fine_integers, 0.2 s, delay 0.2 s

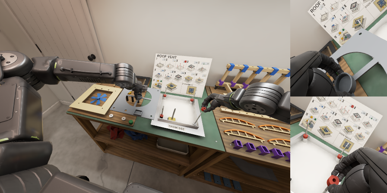R 498 -175 190, -1 26 -97, 100 1 -1, 12, tips 12 25 104, 19 50 105, 6 49 105, -9 36 47, -18 35 42. L 505 163 186, 0 0 -100, -100 0 0, 30, tips 13 -17 104, 20 -61 105, 5 -59 105, -9 -36 47, -18 -35 43. Base. Camera 134 22 543, 71 19 -68, 26 -97 0
49783,-17496,18965,-20698,-20862,-2677,1177,1198,2550,10446,1945,5049,10538,555,4924,10488,-853,3586,4670,-1822,3510,4247,50524,16256,18634,22219,-22183,13,3047,1268,-1713,10441,2005,-6099,10531,540,-5941,10522,-885,-3614,4683,-1843,-3482,4251,0,0,0

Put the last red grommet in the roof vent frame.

49916,-17518,16890,-20692,-20876,-2699,0,1498,3797,10064,1778,4015,10149,546,4699,10395,-902,3536,4714,-1775,3472,4265,50545,16232,18670,22217,-22182,-4,1595,1707,-5318,8937,1717,-4008,9928,498,-4364,9901,-903,-3636,4677,-1809,-3483,4242,12,13,0
